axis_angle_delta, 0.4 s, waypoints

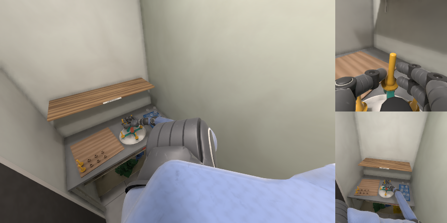R 689 -795 967, 97 1 -25, 2 -100 3, 18, tips 0 -20 175, 15 19 178, -15 22 177. Base. Head -77 38. Camera 72 -95 1760, 18 -76 -62, -97 -23 0

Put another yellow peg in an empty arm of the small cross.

position: -4.4 0.8 4.0; rotation: 0.77 -0.64 -0.03 0.1; gripper: 3.0; thumb: 0.0 -0.8 0.0; index: 0.0 0.5 0.0; middle: 0.0 0.4 0.1
base: 0.0 0.0 0.0
head: 0.1 0.0
